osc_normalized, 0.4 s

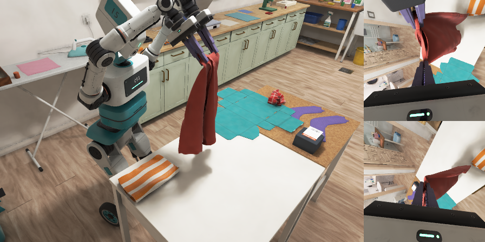R 532 -62 696, 66 8 -75, -74 -8 -66, 9. L 532 65 695, 66 -9 -74, -75 1 -67, 4. Base. Camera 867 -984 1099, -34 74 -59, 90 44 3

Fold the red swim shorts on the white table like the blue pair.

[-0.002, 0.003, 0.002, 0.000, 0.000, 0.000, 0.92, 0.000, 0.000, 0.000, 0.000, 0.000, 0.000, 1.00, 0.000, 0.000, 0.123]
